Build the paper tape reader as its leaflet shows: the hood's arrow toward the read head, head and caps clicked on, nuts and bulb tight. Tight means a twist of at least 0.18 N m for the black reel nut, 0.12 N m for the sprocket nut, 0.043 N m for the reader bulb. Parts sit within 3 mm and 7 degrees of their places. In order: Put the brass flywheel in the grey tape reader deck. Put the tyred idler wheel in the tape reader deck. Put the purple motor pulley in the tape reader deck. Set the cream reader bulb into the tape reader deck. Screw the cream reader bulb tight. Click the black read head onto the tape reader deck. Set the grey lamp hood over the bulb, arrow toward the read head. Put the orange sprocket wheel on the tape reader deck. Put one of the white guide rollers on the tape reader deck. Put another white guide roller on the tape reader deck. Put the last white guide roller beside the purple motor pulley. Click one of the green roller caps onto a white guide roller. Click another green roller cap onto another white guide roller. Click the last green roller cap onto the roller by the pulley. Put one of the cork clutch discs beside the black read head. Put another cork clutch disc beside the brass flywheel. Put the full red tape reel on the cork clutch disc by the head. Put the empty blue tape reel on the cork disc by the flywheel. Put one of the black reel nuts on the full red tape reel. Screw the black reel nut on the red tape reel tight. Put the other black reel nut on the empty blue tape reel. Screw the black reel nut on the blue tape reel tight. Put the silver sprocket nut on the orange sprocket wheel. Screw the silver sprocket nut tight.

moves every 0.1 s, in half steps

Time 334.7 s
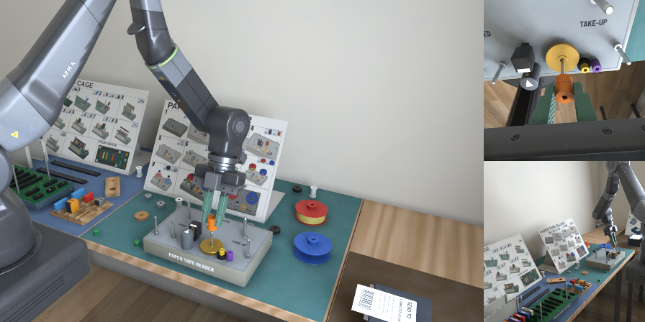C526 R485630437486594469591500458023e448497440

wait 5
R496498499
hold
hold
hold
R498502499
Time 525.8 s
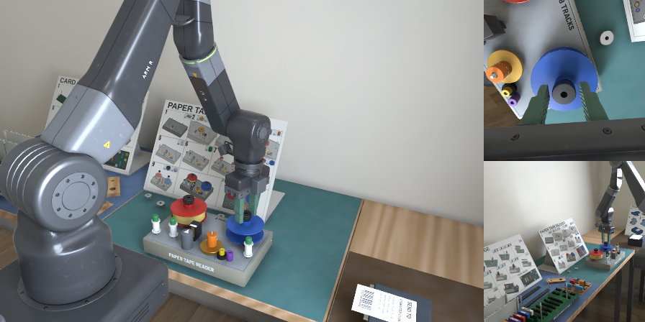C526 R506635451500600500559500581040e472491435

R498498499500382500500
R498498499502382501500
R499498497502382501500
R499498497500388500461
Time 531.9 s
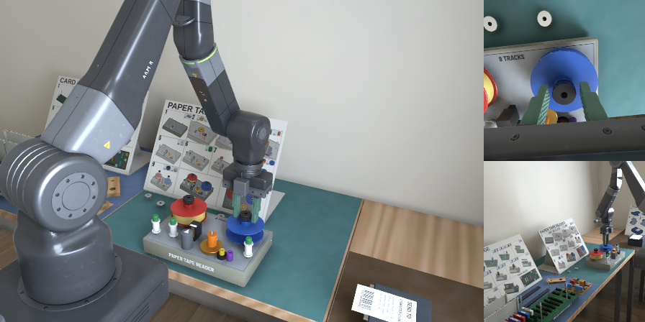C526 R506635451500600500590500456040e473491435

R499500497500382500500
R499498497500380500500
R498498499500380500500
R498498499500388500461
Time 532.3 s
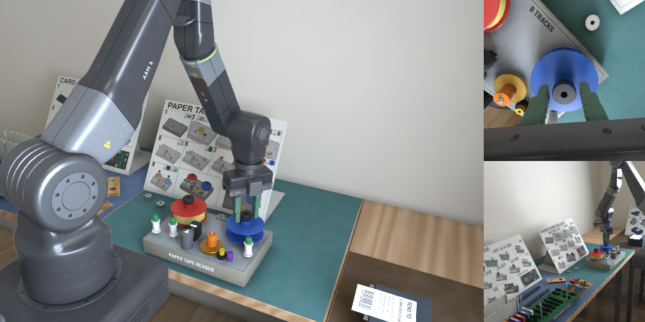C526 R506635451500600500591500541040e473491435

R498498499500420500500
R499498497500454500500
R499500497500480500500
hold
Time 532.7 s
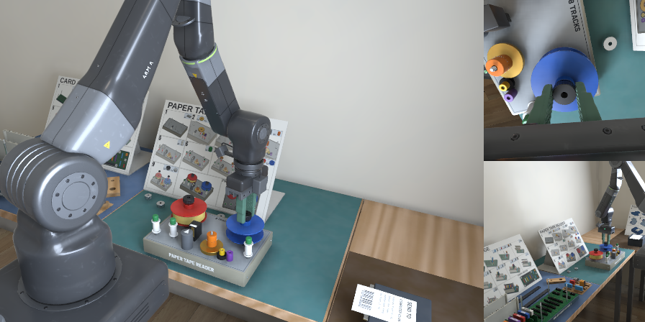C526 R506635451500600499559501581029e473491435

hold
hold
hold
R498500499501540498500
R498500499501582498500
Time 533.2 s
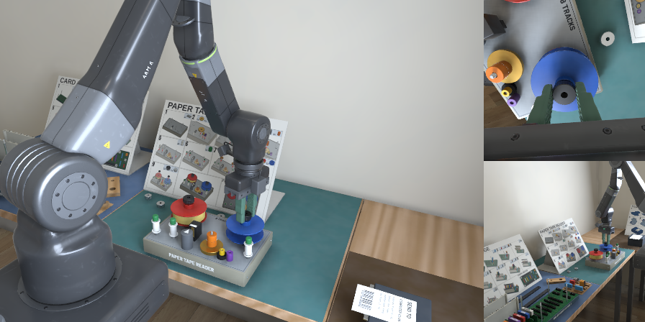C526 R506635451500600500567501575029e473491435

R498500499500598500500
R499500497500598500500
R499500497500598500500
R499500497500598500500
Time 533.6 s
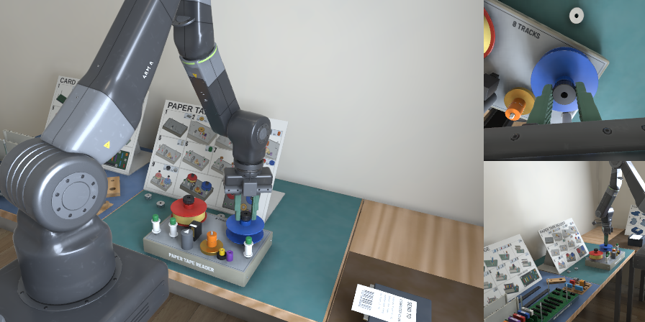C526 R506635451499600500600501502029e473491435

R498500499500598500500
R498500499500598500500
R498500499500598500500
R501500498500596500500
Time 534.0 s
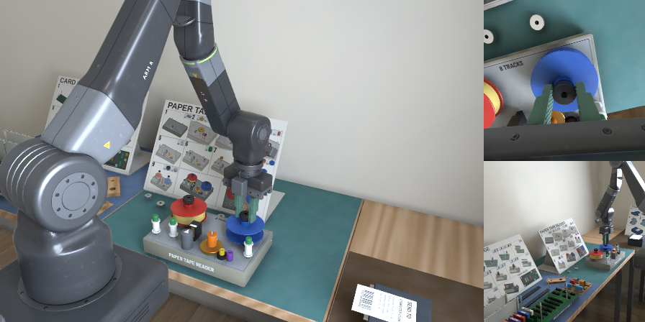C526 R506635451499600500576501435029e473491435

R501500498500580500500
R501500498500564500500
R498500499500556500500
R498500499500554500500
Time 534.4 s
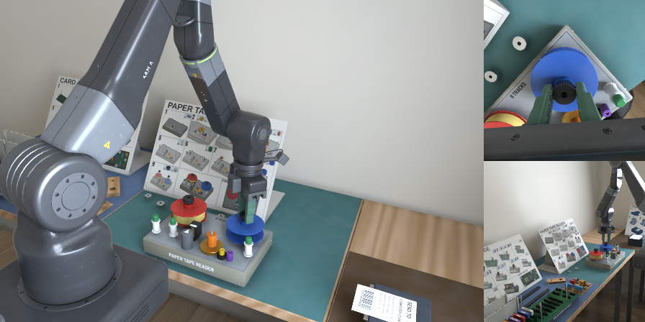C526 R506635451500600500538500407029e473491435

R499500497500554500500
R501500498500552500500
R499500497500540500500
R499500497500526500500
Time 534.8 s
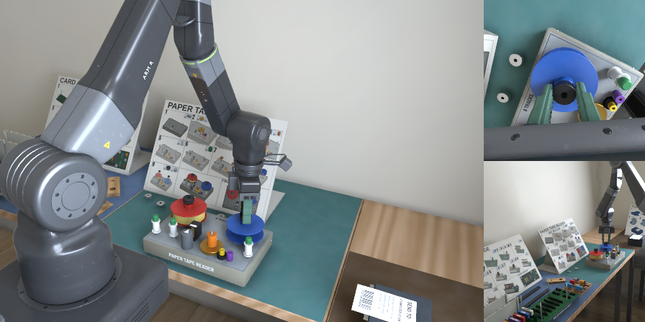C526 R506635451500600500507500400029e473491435

R499498497500498500500
hold
hold
R499498497500498500500
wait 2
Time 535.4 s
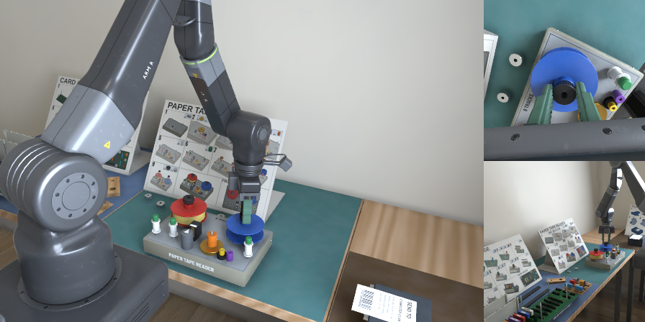C526 R506635451499600500509500400028e473491435

R499498497500516500500
R499498497500542500500
R499498497500558500500
R501498498500564500500
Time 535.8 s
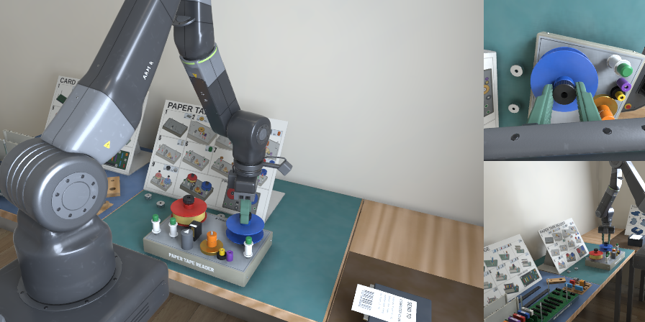C526 R506635451499600501480500402029e473491435

R501498498500548500500
R499498497500524500510
hold
hold
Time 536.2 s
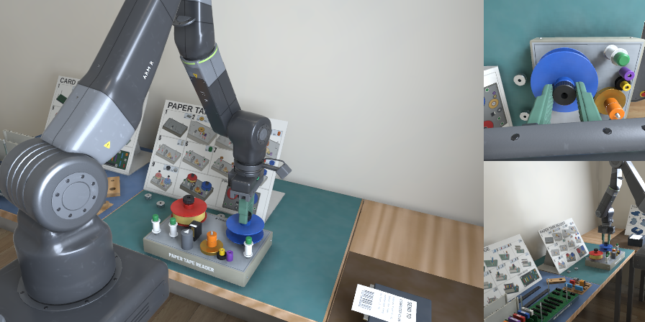C526 R506635451499600501465500406031e473491435

hold
hold
R495482502
R490456504
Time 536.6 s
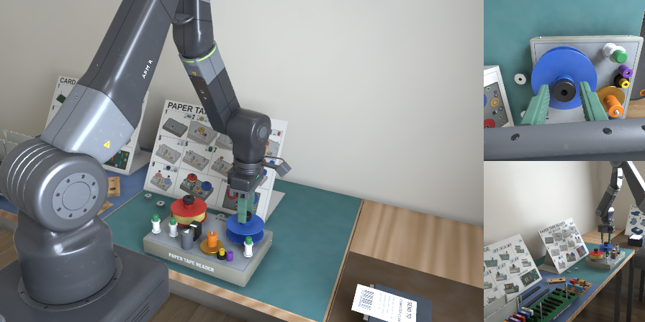C526 R505633452499600501464500407039e472490434

R466438510500494500500
R435432517500488500500
R410446526500476500500
R393468530500466500500
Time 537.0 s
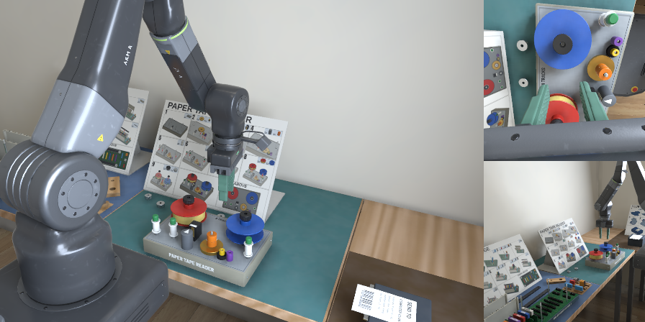C526 R490620456500600500477500403039e458481428

R386488538500456500500
R387496545500450500500
R392500554500446500500
R397500562499442502500
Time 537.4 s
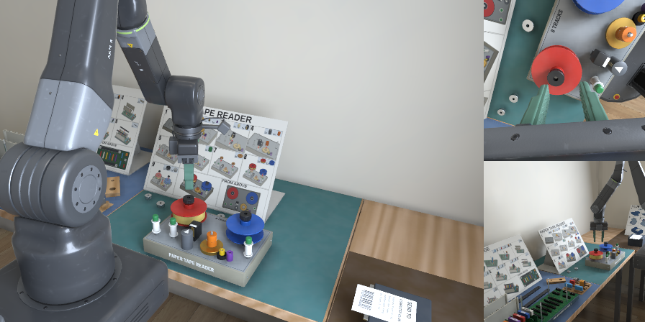C526 R467620467501600500514500401039e443479431

R404500573499440502500
R411500583502438501500
R419500590502438501500
R425502595499440502500
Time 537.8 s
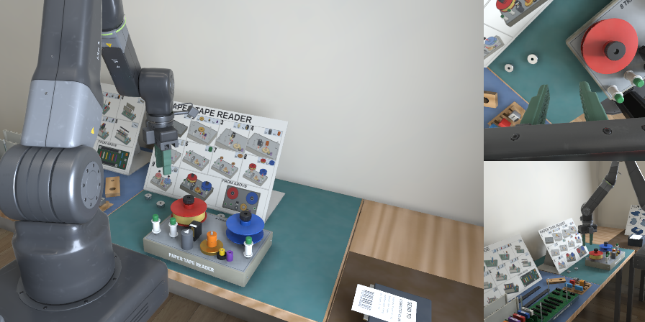C526 R450619482501600500552500414039e432482438

R430508599499442502500
R435514599502446501500
R440534590502450501500
R446558580502456501500
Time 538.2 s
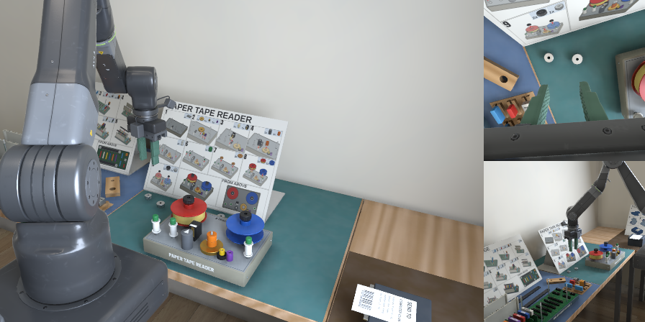C526 R436623503501600500581499442039e424491449

R463584554502466501500
R484602524502478501500
R499602504502488501500
R503588499
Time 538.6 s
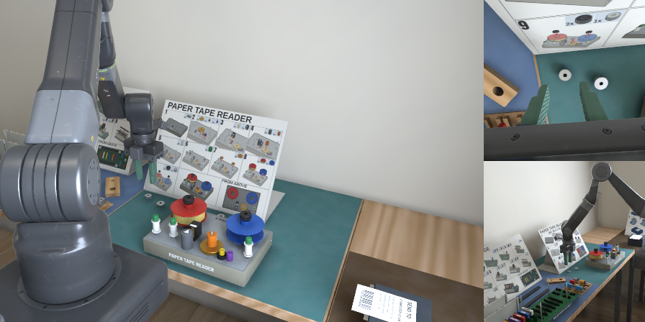C526 R431646511500600500591500459039e420506464

R501564498
R501544496
R501522496500500500500
hold
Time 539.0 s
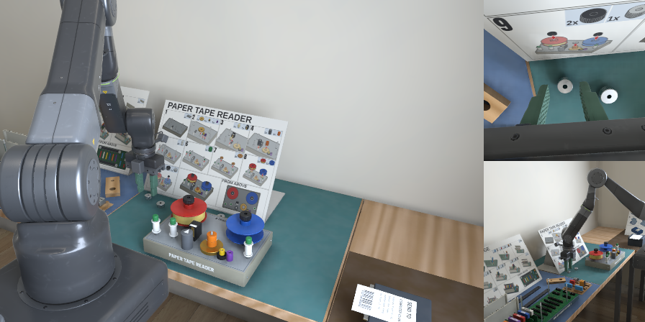C526 R431654511500600500591500459039e419514469

R501498498
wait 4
R503500497
hold
hold
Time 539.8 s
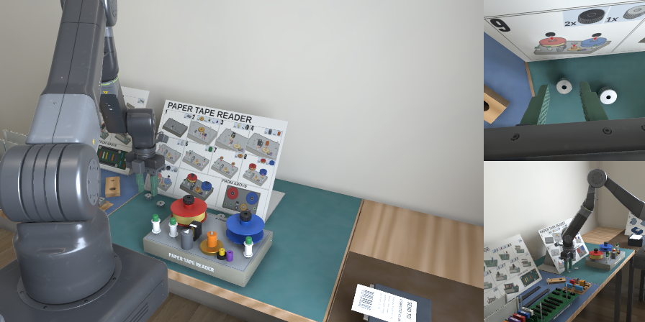C526 R432655511500600500591500458039e419514469

hold
R501514498
R501528498500500500461
R501524498
hold
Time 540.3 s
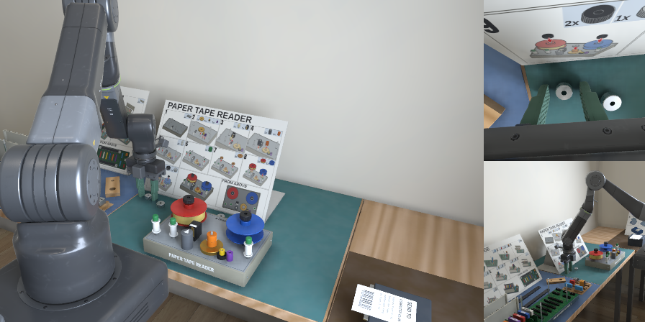C526 R432659511500600500591500458039e419517471

hold
hold
hold
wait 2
R501472498
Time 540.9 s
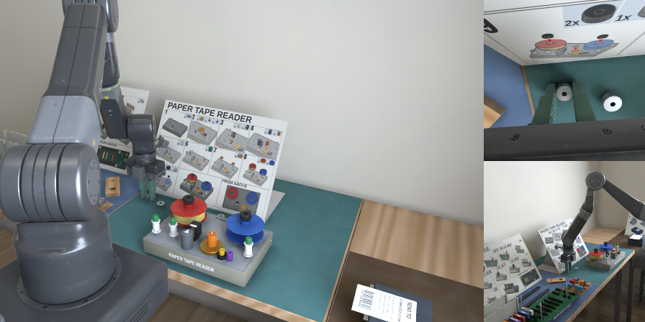C526 R432659511500600500591500458021e419517471

R501442498
R501412496
R507396488500498500500
R525398465500484500500
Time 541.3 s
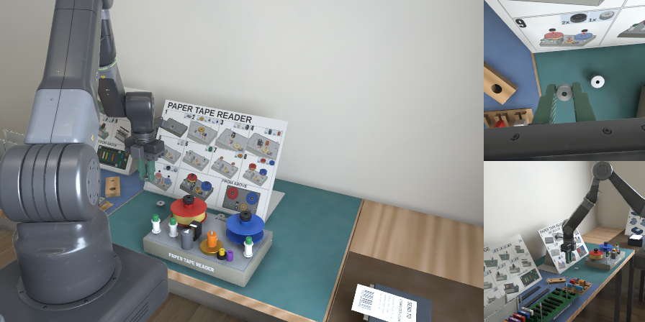C526 R433639510500600501592500460021e420505463

R545414441500466500500
R558440424500442500500
R564460416498424499500
R561476417498414499500
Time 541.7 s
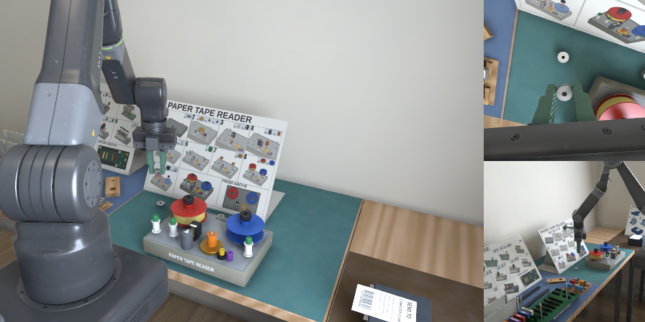C526 R445628493500600500600500505021e428491449

R557486422500412500500
R553492426500412500500
R551494428498410499500
R550496429498410499500
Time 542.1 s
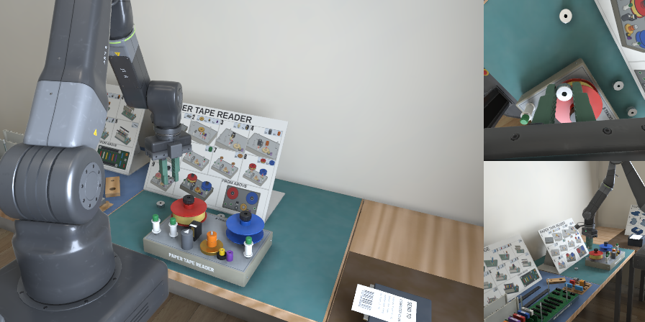C526 R456626478500600500575500566021e435485442

R551498432500412500500
R551500432500412500500
R551500432501410498500
R552500428501410498500
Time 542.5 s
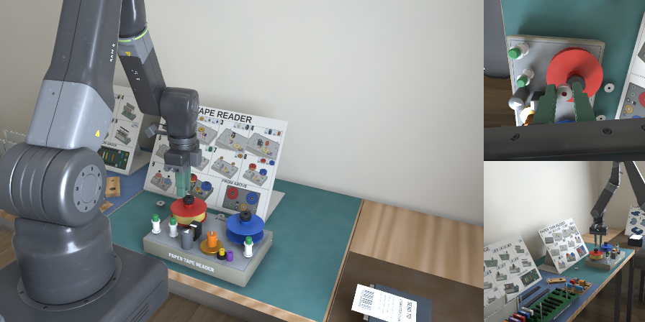C526 R467626463500600500520500598021e443483437

R554500425500412500500
R559504418500412500500
R561508417498416499500
R556512424499430497500
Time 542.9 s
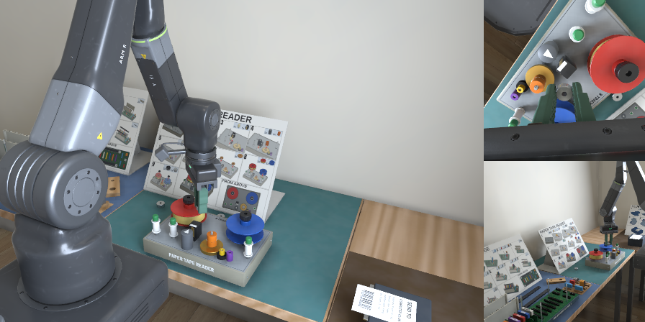C526 R480628446500600500459500591021e453481432

R548518435501448498500
R531522454500470500500
R519522475
R506516490
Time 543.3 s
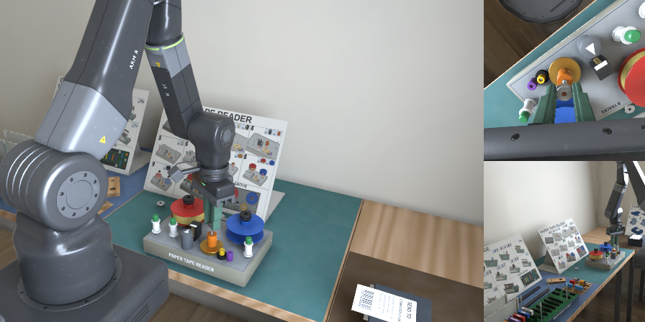C526 R486632438500600500443500582021e462484431

R500508496
hold
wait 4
R497500501
hold
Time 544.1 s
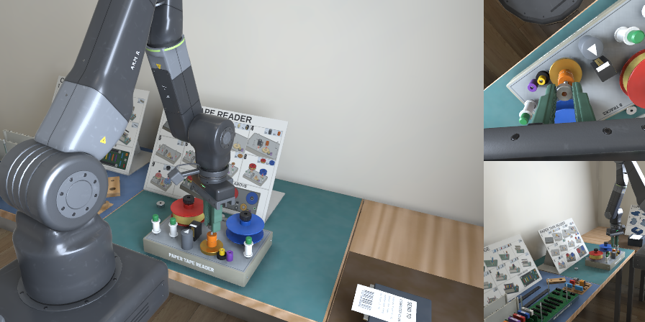C526 R486633438500600500443500582021e463485432

hold
hold
R498500499
R498504499
R498508499
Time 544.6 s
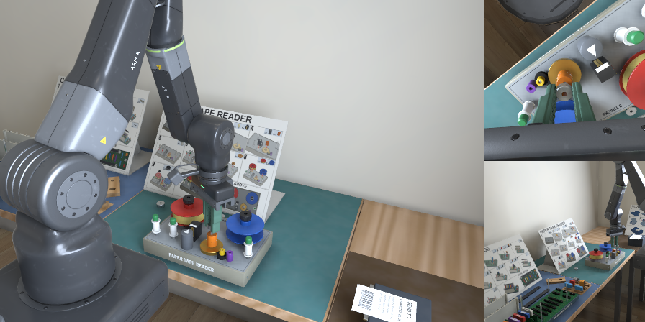C526 R486634438500600500443500582021e463485433

R498508499
R498508499
R498508499
R499506497
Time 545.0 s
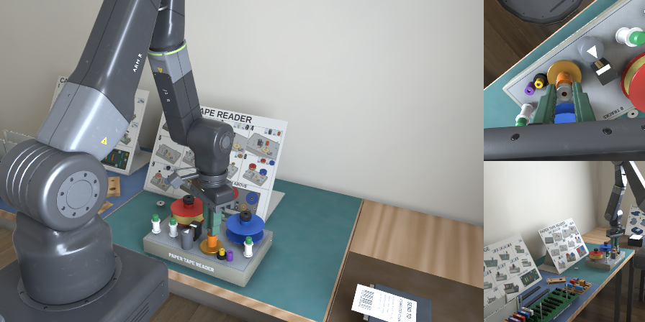C526 R486636438500600500443500582021e464487435

hold
hold
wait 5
R498500499500548500500
R498500499500596500500
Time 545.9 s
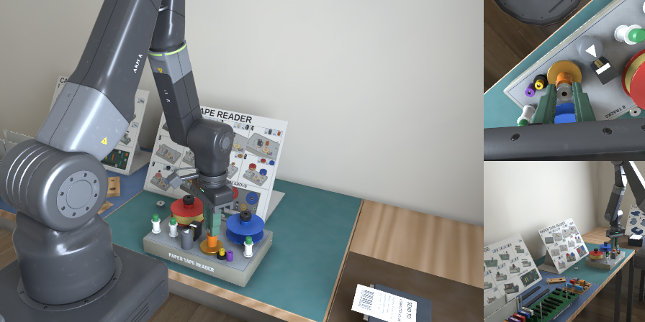C526 R486636438500600500454500589021e464487435

R498502499500614500500
R499502497500616500500
R499502497498618499500
R499502497498618499500
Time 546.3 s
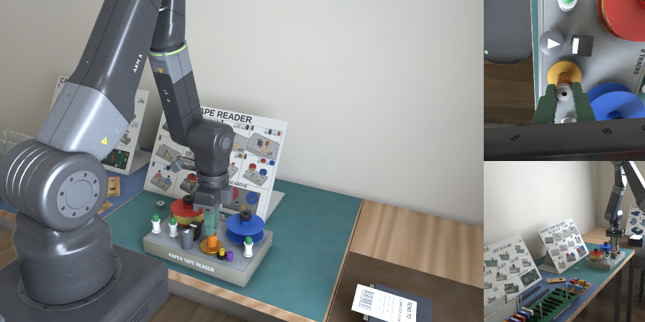C526 R486636438500600500527500596021e464487435

R499502497500616500500
R499502497500616500500
R499502497498618499500
R499502497498618499500
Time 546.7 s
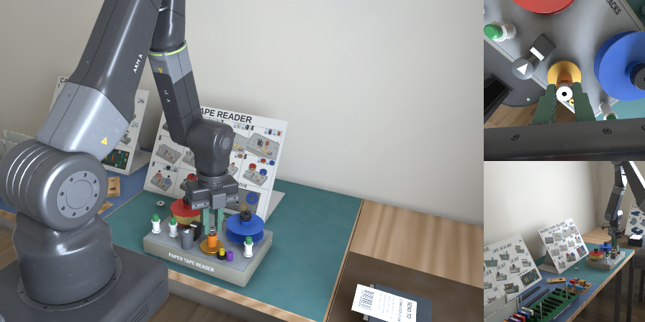C526 R486636438500600500595500531021e464487435

R499502497500616500500
R499502497500616500500
R499502497500618500500
R499502497500618500500
